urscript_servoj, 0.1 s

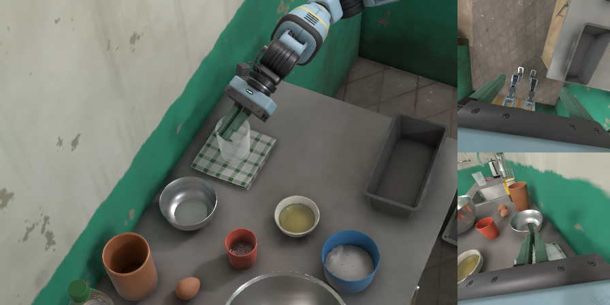R joints 54 64 -18 81 43 -39 21, 642 -632 129, 88 -25 -40, -26 -97 5, 7. L joints 140 6 -89 82 118 -97 78, 431 -33 280, 0 0 -100, 0 -100 0, 110. Torso joints 448. Camera 1504 -47 1501, -48 -33 -81, -46 88 -8
servoj([0.9447, 1.1196, -0.3150, 1.4050, 0.7455, -0.6780, 0.3673]) # right
rq_move(239) # right
servoj([2.4505, 0.1076, -1.5575, 1.4389, 2.0590, -1.6971, 1.3672]) # left
rq_move(0) # left
set_torso([0.448])

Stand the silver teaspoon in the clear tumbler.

servoj([0.9409, 1.1162, -0.3155, 1.4004, 0.7428, -0.6731, 0.3672]) # right
rq_move(255) # right
servoj([2.4499, 0.1062, -1.5581, 1.4369, 2.0587, -1.6973, 1.3664]) # left
